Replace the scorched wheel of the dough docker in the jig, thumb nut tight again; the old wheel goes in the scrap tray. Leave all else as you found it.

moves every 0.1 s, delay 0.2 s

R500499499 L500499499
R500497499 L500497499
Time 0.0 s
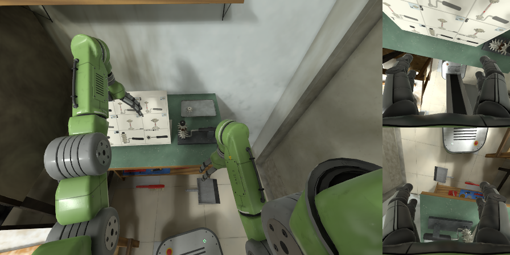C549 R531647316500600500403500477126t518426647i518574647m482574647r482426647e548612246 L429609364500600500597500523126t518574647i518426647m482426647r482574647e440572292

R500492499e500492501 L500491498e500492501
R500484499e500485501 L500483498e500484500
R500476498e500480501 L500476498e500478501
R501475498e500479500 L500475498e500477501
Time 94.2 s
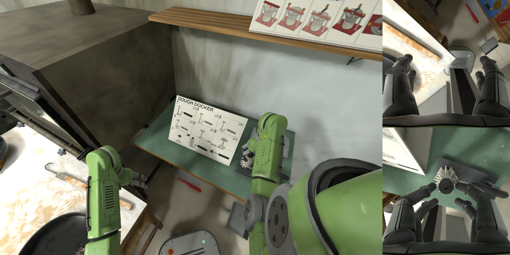C549 R577664341500600501599500484036t518474647i518526647m482526647r482474647e551615269 L431669308500600500597500523126t518574647i518426647m482426647r482574647e449620234

R500499499500501499500t500505500i500495500m500495500r500505500
R500499499500502499500t500505500i500495500r500505500
R499499499500504500500t500505500i500495500m500495500r500505500
R499499499500506500500t500501500i500495500m500495500r500505500
R498500499500509500500t500510496i500485495m500486495r500514495
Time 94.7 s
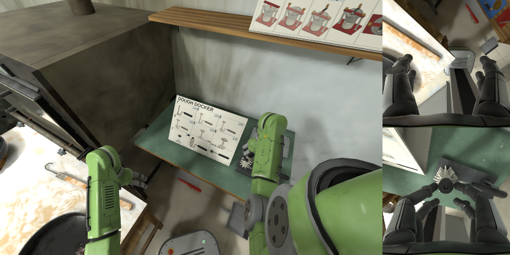C549 R577664341501600500599499483028t518478647i518522647m482522647r482478647e551615269 L431669308500600500597500523126t518574647i518426647m482426647r482574647e449620234

R497500500500517500500t500521491i500471486m500473487r500527487
R496499501500526500500t500528486i500462478m500467480r500533480
R495499502500538500500m500477486r500523486
R494499503501549500500t500528487i500462479m500478488
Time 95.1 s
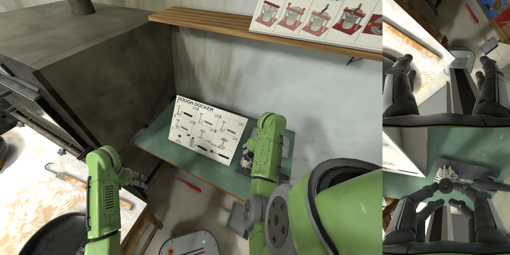C549 R576664341501600500595499467024t518480646i518520646m482507642r482493642e551616270 L431669308500600500597500523126t518574647i518426647m482426647r482574647e449620234

R495499505501554500500i500463480m500479489r500521489
R496499506501555500500t500527487
R497499506500555500500
R499499507500555501500t500525489i500465482m500482489r500519489
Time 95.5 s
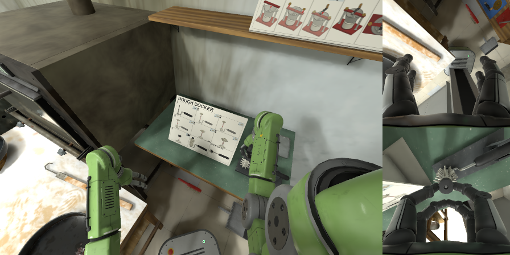C549 R574664343501600500553500415022t518481646i518519646m482505641r482495641e551620271 L431669308500600500597500523126t518574647i518426647m482426647r482574647e449620234

R501499507501556500500t500523490i500467484m500483491r500517491
R503499507501556500500t500522491i500469485m500485492r500515492e502503509
R504499506500555500500i500470486m500486492r500514492e503498508
R505499504500555500500t501521492i500471487m500487493r500513493e503498507
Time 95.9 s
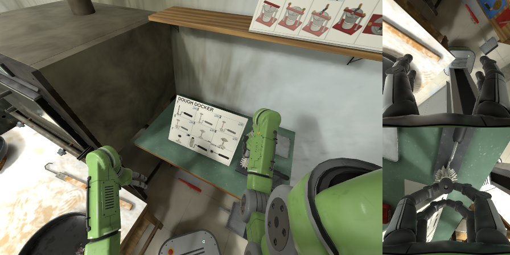C549 R573664346501600500472500404023t518481646i518519646m482505642r482495642e552624276 L431669308500600500597500523126t518574647i518426647m482426647r482574647e449620234

R507499503501555500500t501520492i500472488m500488494e503500506
R508499502501555500500t500519492i500473488m500489494r500511494e503499504
R508499501500555500500t500517493i500474489m500490495r500510495e503499503
R509499499500555500500t500516494i500476490m500492496r500508496e503500502
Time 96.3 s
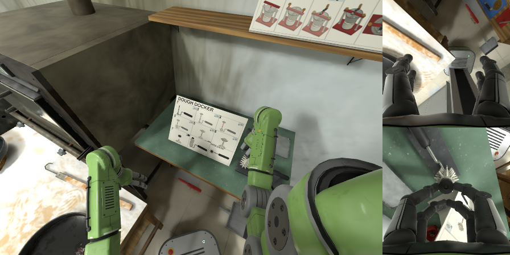C549 R576664349500600500410500456023t518481646i518520646m482505642r482495642e553624278 L431669308500600500597500523126t518574647i518426647m482426647r482574647e449620234

R508499497500556500500r500507496e503501500
R507499496501556500500t500515494i500477491m500493497r500507497e502501498
R506499494501555500500e501500496
R505499492500555500500e501500496
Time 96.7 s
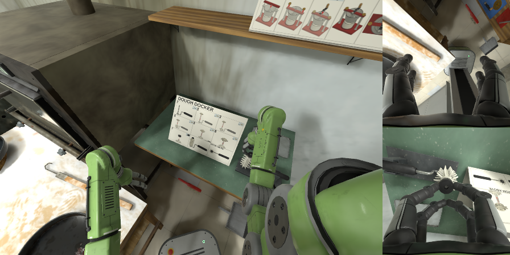C549 R579664349500600500407500537023t518481646i518520646m482506642r482494642e555623280 L431669308500600500597500523126t518574647i518426647m482426647r482574647e449620234

R504500492500555500500i499478491r500507497e500501495
R503500492500555500500m500494497e499501495
R500499491500555500500t500515495i499479492r500506497e498501494
R499499490500555500500i499479492e497501492
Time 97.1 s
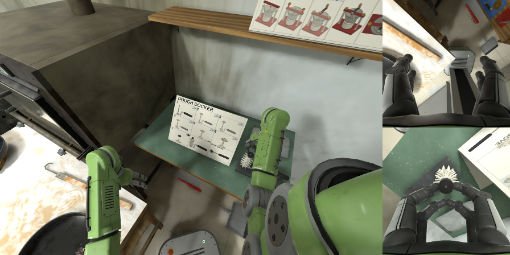C549 R582664347500600500465500594023t518480646i518520646m482506642r482494642e555624278 L431669308500600500597500523126t518574647i518426647m482426647r482574647e449620234

R497500491500555500500e497501493
R496500492500552500500e497502493
R497499494500532500500t501513495i499481493m500496498r500504498
R499499497500511500500i499482494m500497499r500503499
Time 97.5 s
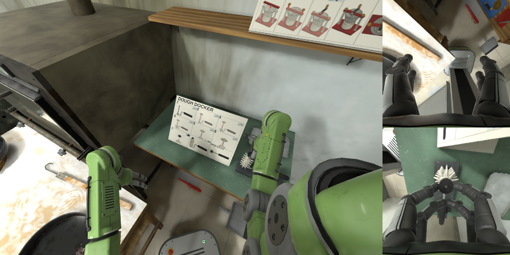C549 R582664343501600500546500589023t518480647i518520646m482506642r482494642e554624275 L431669308500600500597500523126t518574647i518426647m482426647r482574647e449621234

Rt501512496i499483494m500498499
Rt500512496i499483494r500503499
Ri499483494r500502499
Rt500511496i499483494m500498499
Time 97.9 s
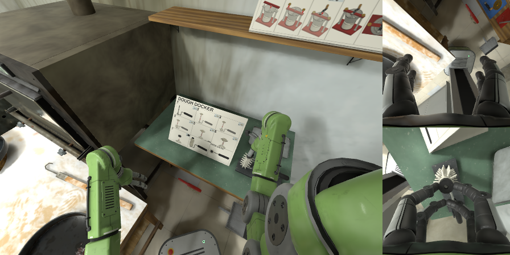C549 R581664342501600500569500572024t519480647i518520647m482506642r482494643e554625274 L431669308500600500597500523126t518574647i518426647m482426647r482574647e449621234

Rt500506498i499491497m500499499r500501499
R500500499501499500500t501500500i500499500m500499500r500501500
R500500500500496500500t500499500i500501500m500501500r500499500
R500500500500492500500t500498500i500501500m500502500r500498500
R501500502500479500500t500498500i500502500m500503500r500497500
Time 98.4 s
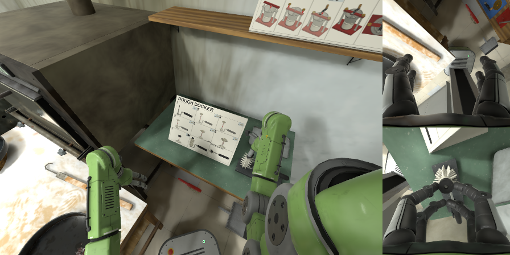C549 R581664342500600500568500573026t519479647i518521647m482507643r482493643e554625274 L431669308500600500597500523126t518574647i518426647m482426647r482574647e449621234

R503499505500459500500t500497500i500502500m500503500r500497500
R503498507500447500500t500495499i500506499m500512502r500488502
R501499507500443500500t500497500i500504500m500513503r500486503
R499499507500443500500i500502500m500512503r500488503
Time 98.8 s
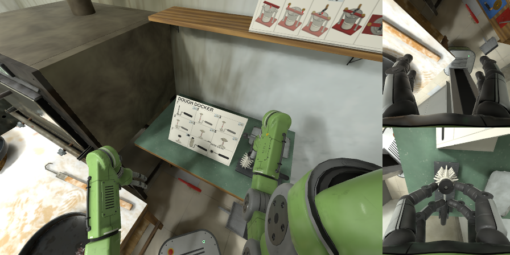C549 R582664344500600500530500595031t519476647i518524647m482510643r482490643e554623275 L431669308500600500597500523126t518574647i518426647m482426647r482574647e449621234

R498499507500443500500m500508502r500492502
R496499507501443500500
R494499506501443500500
R492499504500443499500
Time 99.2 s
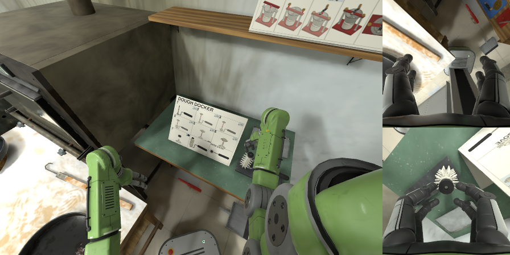C549 R581664348500600500447500585037t519474647i518527647m482524646r482476646e555619277 L431669308500600500597500523126t518574647i518426647m482426647r482574647e449621234

R491499502500443499500
R491499500500443500500
R491499498500443500500
R492500496500443500500e497497496
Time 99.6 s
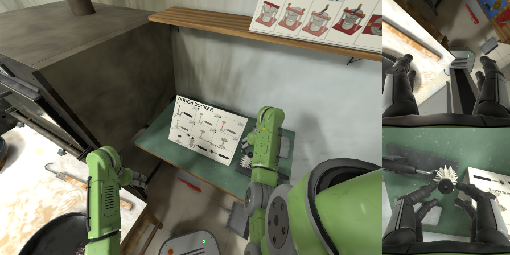C549 R578664350501600500401501514037t519474647i518526647m482525646r482475646e554615278 L431669308500600500597500523126t518574647i518426647m482426647r482574647e449621234

R492500495500443500500e497502496
R493499494500443500500e497503495
R494499493500443500500e497502494
R496499491499442500500e498502493
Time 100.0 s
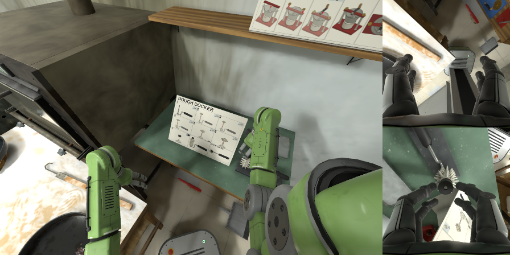C549 R575664348501600500425501434037t519474647i518526647m482525646r482475646e552614276 L431669308500600500597500523126t518574647i518426647m482426647r482574647e449620234

R498499490500443500500e498503493
R500500490500443500500e498504493
R501499491500443500500e499502494
R503499491499443500500e499501495
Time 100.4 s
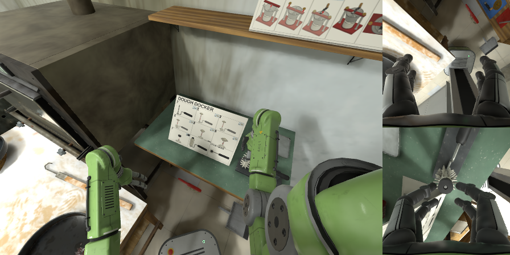C549 R573663345500600500502500400037t519474647i518526647m482525646r482475646e551614273 L431668308500600500597500523126t518574647i518426647m482426647r482574647e449620234

R505499492500443500500e500502496 Le500499500
R506500493500442500500e500501497
R508499495500442500500e501498498
R507499496500456500500e501498499
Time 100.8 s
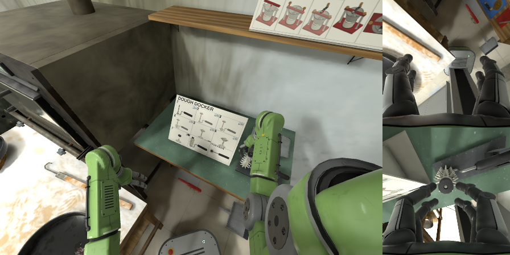C549 R575663342500600500577500436037t519474647i518526647m482525646r482475646e551615270 L431668308500600500597500523126t518574647i518426647m482426647r482574647e449620234

R503500497500479499500
R500500498500494499500
hold
hold
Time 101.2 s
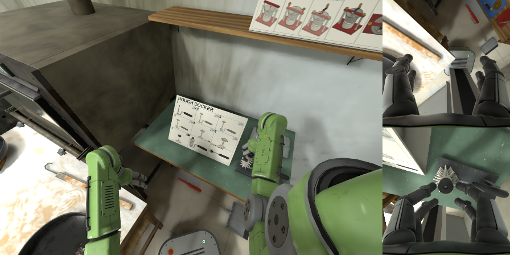C549 R577664341501600500599499483037t519474647i518526647m482525646r482475646e551615269 L431669308500600500597500523126t518574647i518426647m482426647r482574647e449620234

R500499499500501501500t500506500i500494500m500496501r500504501
R500499499500502501500
R500499499500502501500t500506500i500494500m500495500r500505500
R499499499500503500500t499505500i500494500m500494500r500506500
R499499499500506500500t499511496i500485495m500485495r500515495
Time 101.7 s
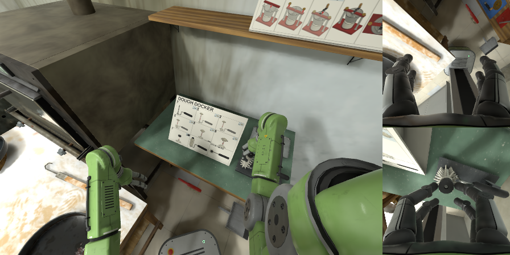C549 R577664341500600500598500482028t519478647i518523647m482523647r482477647e551615269 L431669308500600500597500523126t518574647i518426647m482426647r482574647e449620234

R498499499500510500500t500521490i500471486m500473487r500527487
R498499500500517500500t500525487i500465481m500470483r500530483
R497499501500526500500t500521491i500470486m500485492r500515492
R495499502500538500500t500518492i500473487m500490495r500510495
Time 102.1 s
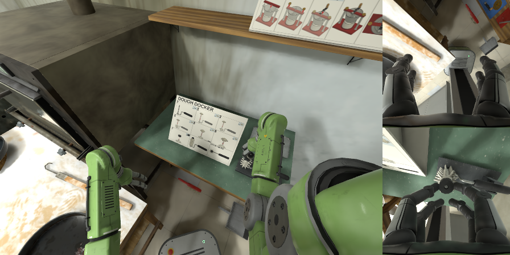C549 R576664341500600500596500473023t518481647i518520647m482507642r482493642e551616270 L431669308500600500597500523126t518574647i518426647m482426647r482574647e449620234

R494499503500549500500i500474488m500491496r500509496
R495499505500554500500t501517493i500475489m500492496r500508496
R496499506500555500500
R497499507500556500500r500509496
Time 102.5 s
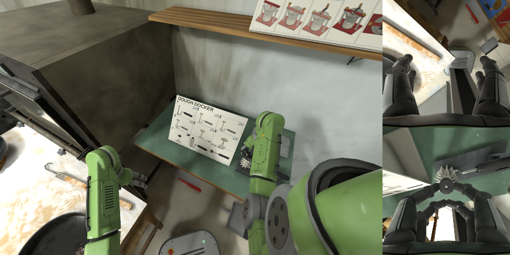C549 R574664342500600500568500426023t518481646i518520646m482506641r482494641e551619271 L431669308500600500597500523126t518574647i518426647m482426647r482574647e449620234

R499499507500555500500t500517493i499475489
R501499507500555500500e502504508
R503499507500555500500e502499507
R504499506500555500500e503500507
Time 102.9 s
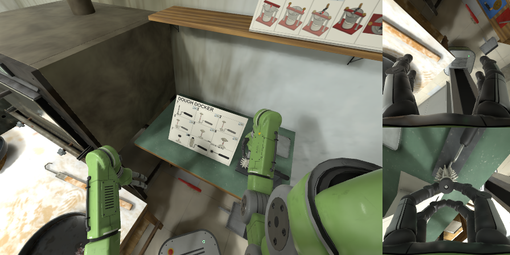C549 R573664346499600500491500400023t519481646i518520646m482506641r482494641e552623275 L431669308500600500597500523126t518574647i518426647m482426647r482574647e449620234

R505499505500555500500e503502508 Le500500501
R506499503500555500500e503502507 Le500498501
R507499502500555500500e503500505
R508499500500555500500
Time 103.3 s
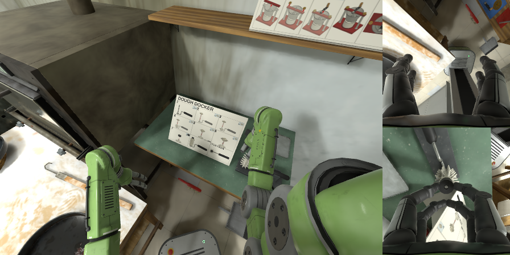C549 R575663349500600500420500440023t519481646i518520646m482506641r482494641e553623278 L431668308500600500597500523126t518574647i518426647m482426647r482574647e449620234

R508499499500555500500e503499503
R508499497500556500500e502497501 Le500502501
R507499495500555500500e502499499
R506499494500555500500e501500497
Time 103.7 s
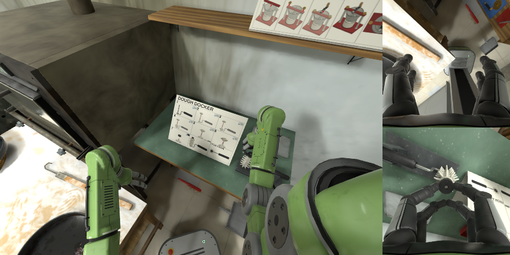C549 R578664350500600500402500519023t519481646i518520646m482506641r482494641e554624280 L431669308500600500597500523126t518574647i518426647m482426647r482574647e449619234

R505499493500555500500e501499496
R504499491500555500500e500501495
R502499491500555500500e499501495
R500499491500555500500e499500493
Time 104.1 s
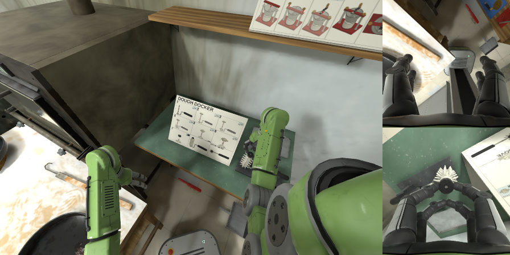C549 R581664348500600500448500585023t519481646i518520646m482506641r482494641e555623278 L431669308500600500597500523126t518574647i518426647m482426647r482574647e449620234

R499499490500556501500e498500493
R497499491500555501500e498501493
R496499492499551500500i499475489m500491496e497502495
R497499495499532500500i499475489e498501497
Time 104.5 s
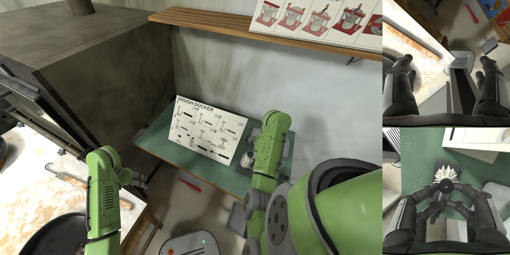C549 R582664344500600500528500596023t519481646i518520646m482506641r482494641e554624275 L431669308500600500597500523126t518574647i518426647m482426647r482574647e449620234

R499499498500511500500i499475489
Ri499475489
Ri499475489
Rt500513495i499481492m500493497r500507497
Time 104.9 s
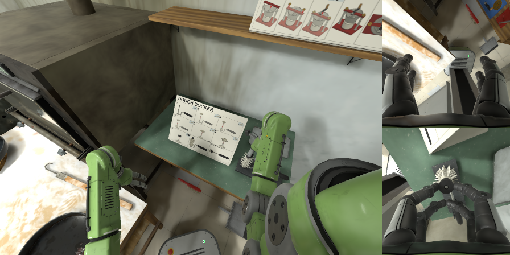C549 R581664342500600500570500571023t519481646i518520646m482506641r482494641e554625274 L431669308500600500597500523126t518574647i518426647m482426647r482574647e449620234

Rt500504499i500493498m500498499r500502499
R500499498500498500500t500499500i500501500m500501500r500499500
R500499499500494500500t500499500i500501500m500501500r500499500
R501499500500487500500t500499500i500502500m500502500r500498500
R502499503501469500500t500498500i500502500m500502500r500498500
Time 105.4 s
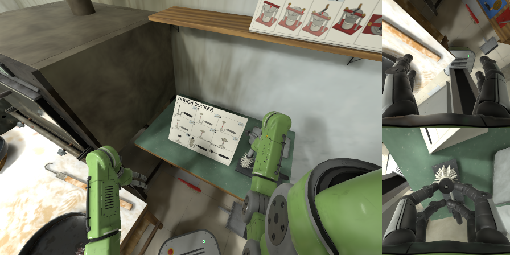C549 R581664342500600500568500573026t519479647i518522647m482507642r482493642e554625274 L431669308500600500597500523126t518574647i518426647m482426647r482574647e449620234

R503500506501452500500t500494499i500505499m500508501r500492501
R502499507500445500500t500495500i500505500m500513503r500487503
R500499507500444500500t500498500i500503500m500513504r500487504
R498499508501443500500i500500501m500510503r500490503
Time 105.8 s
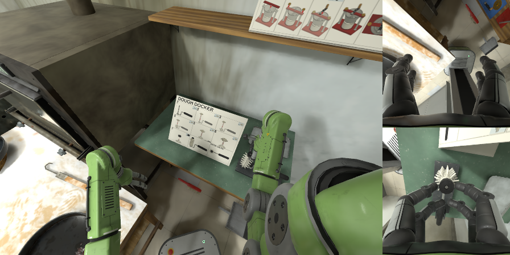C549 R582664344500600500521500598034t519475646i518525646m482512642r482488642e554623275 L431669308500600500597500523126t518574647i518426647m482426647r482574647e449620234

R497499507501443500500i500499500m500506502r500494502
R495499506501443500500m500504501r500496501e499487503 Le500501500
R493499505500443500500
R492499503500443499500
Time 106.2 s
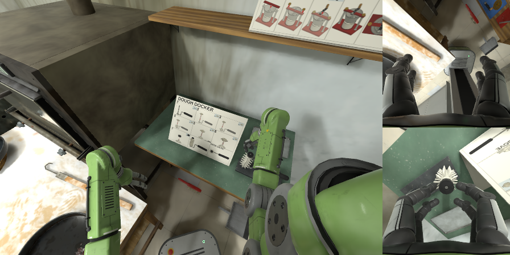C549 R581665348499600500440500580036t519474647i518527647m482524646r482476646e555619277 L431669308500600500597500523126t518574647i518426647m482426647r482574647e449620234

R492500501501443499500
R491499500501443500500
R491498498500444500500e497500498
R492499496500444500500e497505497
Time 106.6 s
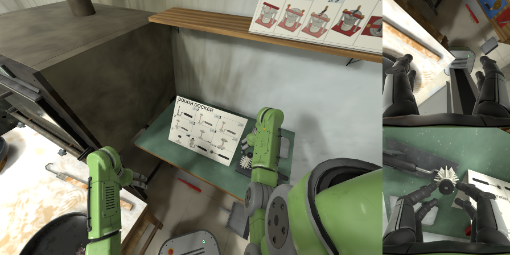C549 R578665350500600500400500506036t519474647i518526647m482525646r482475646e554615277 L431670308500600500597500523126t518574647i518426647m482426647r482574647e449621234

R493499495500443500500e497504495
R493499493500443500500e497502494
R495499492500443500500e497502493
R497500491500443500500e498502493
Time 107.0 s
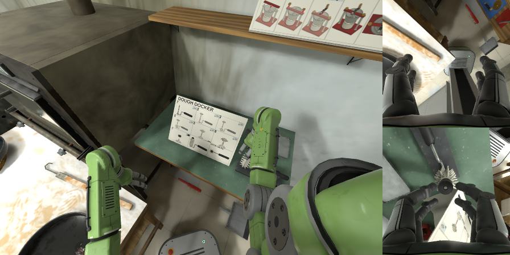C549 R574664348500600500430500428036t519474647i518526647m482525646r482475646e552614276 L431669308500600500597500523126t518574647i518426647m482426647r482574647e449621234

R499499490500443500500e498501493
R500500490500443500500e499502493
R502499491500443500500e499503494
R504500491500443500500e500502495
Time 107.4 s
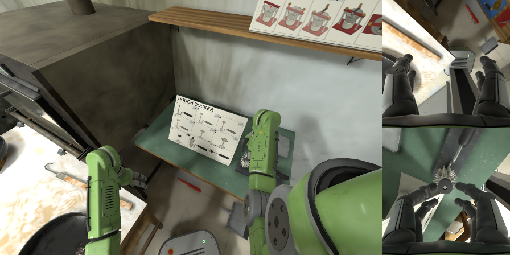C549 R573664345500600500509500400036t519474647i518526647m482525646r482474646e551615272 L431669308500600500597500523126t518574647i518426647m482426647r482574647e449621234

R505499492500443500500e500500496
R506500494500443500500e501500498
R507499496500447500500e501498499
R505499497500467500500
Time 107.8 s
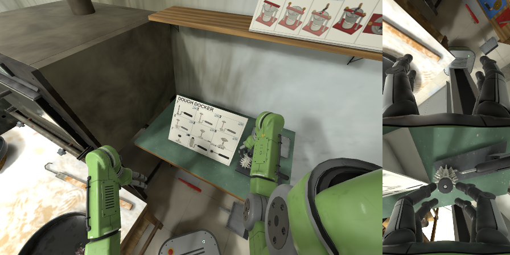C549 R575664342500600500582500443036t519474647i518526647m482525646r482474646e551615270 L431669308500600500597500523126t518574647i518426647m482426647r482574647e449621234

R502499498500488500500
hold
hold
Rt500503500i500497500m500498500r500503500
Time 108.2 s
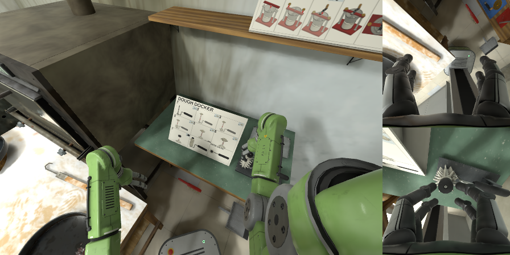C549 R577664341500600500598500479036t519474647i518526647m482525646r482474646e551615269 L431669308500600500597500523126t518574647i518426647m482426647r482574647e449621234

R499500499500501500500t500505500i500495500m500495500r500505500
R499500499500502500500t500505500i500495500
R499499499500504500500t500505500i500495500m500495500r500505500
R499499499501506500500t500501500i500495500m500495500r500505500
R499499499501509500500t500506498i500491497m500493498r500508498
R498499500500517500500t500517493i500477490m500479491r500521491
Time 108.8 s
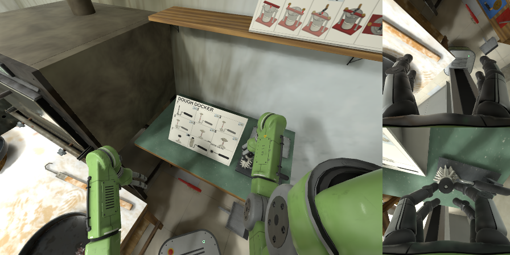C549 R576664341500600500597500476027t519479647i518522647m482521646r482479646e551615270 L431669308500600500597500523126t518574647i518426647m482426647r482574647e449621234

R496499501500526500500t500527487i500465481m500468482r500532482
R495499503500539500500t500528486i500463479m500472483r500528483
R494499504500549500500t500528487i500462480m500478488r500522488
R495499505500554500500t500527488i500463481m500480489r500520489
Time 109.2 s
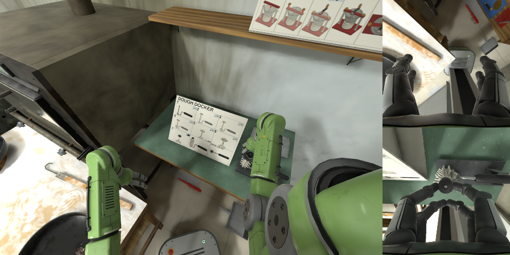C549 R575664342500600500588500452023t518481646i518519646m482506641r482495641e551617270 L431669308500600500597500523126t518574647i518426647m482426647r482574647e449621234

R496499506500555500500t500526488i500464481r500519489
R498499506500555500500t500525489i500466483m500482490r500518490
R500499507500555500500t500523490i500468485m500484492r500516492
R502499507500555500500t500522491i500470486m500486493r500514493
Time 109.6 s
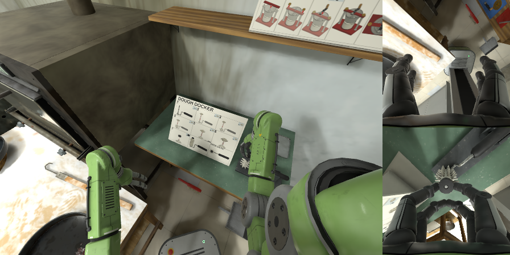C549 R573665344500600500529500404022t518481646i518520646m482505641r482495641e551621273 L431669308500600500597500523126t518574647i518426647m482426647r482574647e449621234

R503499506501555500500t500521491i500471487m500487493r500513493e503504509
R505499505501555500500t500520492i500472488m500488494r500512494e503500506
R506499504500556500500t500519493i500474489m500489495r500510495e503500507
R507499503500556500500t501518493m500490495e504500507
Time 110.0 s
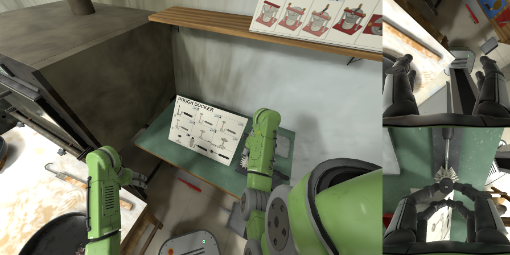C549 R574664348500600500449500414023t518481646i518520646m482506642r482495642e553624276 L431669308500600500597500523126t518574647i518426647m482426647r482574647e449621234

R507499502500555500500t501517493i500475490m500491496r500509496e503499505
R508499501500555500500t501516494i500477491m500493497r500507497
R508499499500555500500t500515494i499479492m500494497r500506497e503501503
R507499497500555500500t500514495m500495498r500505498e502499500
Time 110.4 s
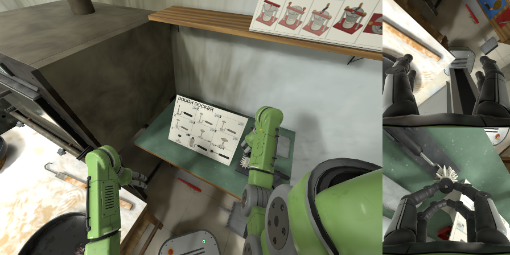C549 R577664350500600500402500481023t519481646i518520646m482506642r482495642e554623279 L431668308500600500597500523126t518574647i518426647m482426647r482574647e449621234

R506499495500555501500i500481493m500496498r500504498e502500498
R505499493500555500500t500514495e501501496
R504499492500555500500t500513495i500482493m500497498r500503498e500501496
R503499492500555500500i500483494m500497499r500503499e500501495
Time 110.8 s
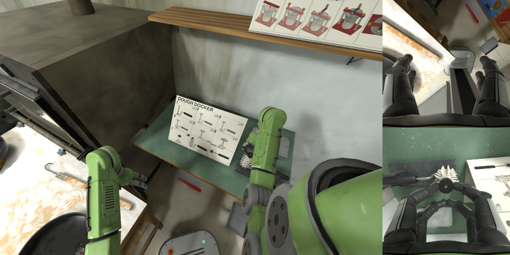C549 R580664349500600500420500560023t519480647i518520646m482506642r482494642e555624279 L431669308500600500597500523126t518574647i518426647m482426647r482574647e449621234

R501499492500555500500e499501494
R500499491500556500500t500514495i500481493m500496498r500504498e498501493
R498499491500555500500m500495498e497500493
R496499491500555500500i499482493m500496498e497500493
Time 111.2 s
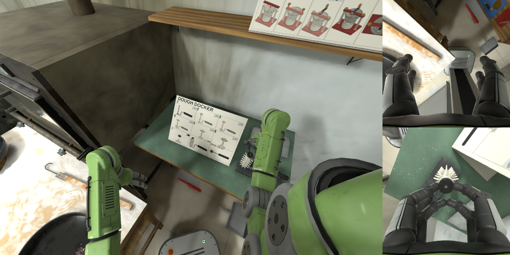C549 R582665346500600500491500600024t518480647i518520646m482507642r482494643e555625277 L431669308500600500597500523126t518574647i518426647m482426647r482574647e449621234

R496499492500551500500i499482494r500503499e497503493
R497500494500532500500t500513496m500497499e498503496
R499499497500512500500
R500499499i499482494
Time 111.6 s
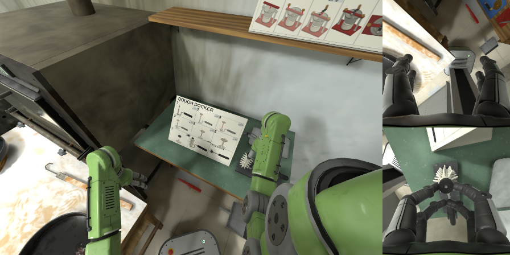C549 R581665342500600500566500575024t518481647i518520646m482507642r482494642e554626274 L431669308500600500597500523126t518574647i518426647m482426647r482574647e449621234

Rt500511495i499484494m500499499r500501499
Rt500509496i499487495m500501500r500499500
Rt500508497i499488496m500503501r500497501
Rt500510497i499486496m500500501r500500501
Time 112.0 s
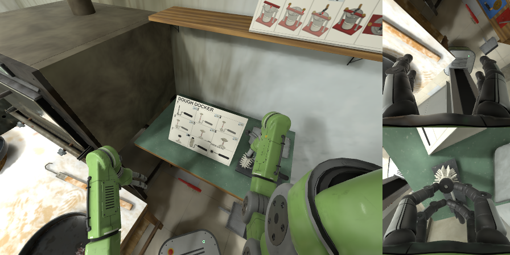C549 R580665342500600500573500568024t518481647i518520647m482507642r482493643e554626274 L431669308500600500597500523126t518574647i518426647m482426647r482574647e449621234

R501500499t500515494i499479492m500493497r500507497
Rt500518493i499475490m500488494r500512494
Rt500517493i499477491m500491495r500509495
Rt500515494i499479492m500494497r500506497
Rt500514495i499480493m500495498r500505498
Rt500507498i499490497m500497499r500502499
R500499498500499500500t500501500i500499500m500499500r500501500
R501500499500496500500t500499500i500501500m500501500r500499500
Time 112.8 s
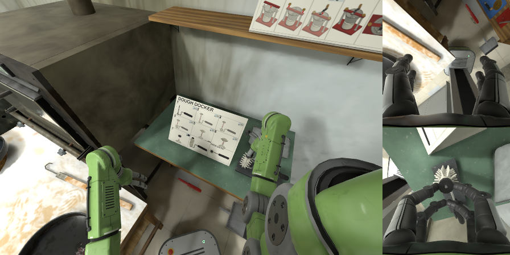C549 R581665342500600500573500568024t518480647i518520647m482506642r482494642e554626274 L431669308500600500597500523126t518574647i518426647m482426647r482574647e449621234

R501500500500492500500t500499500i500501500m500502500r500499500
R502500502500479500500t500498500i500502500m500502500r500498500
R503499504500459500500t500498500i500503500m500503500r500497500
R503499506501447500500t500494499i500506499m500512502r500487502
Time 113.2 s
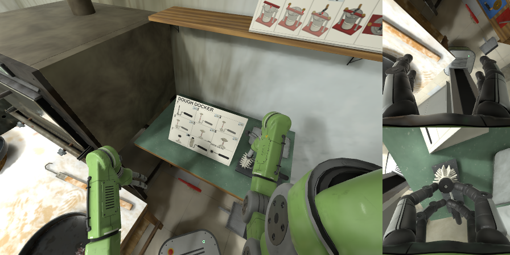C549 R581665342500600500565500576028t518478647i518522647m482508643r482492643e554625274 L431669308500600500597500523126t518574647i518426647m482426647r482574647e449621234

R502499508501443500500t500496499m500514503r500486503
R500499508500443499500t500498500i500502500m500513503r500487503
R497499507500443499500m500508502r500492502
R495499506501443500500i500499500
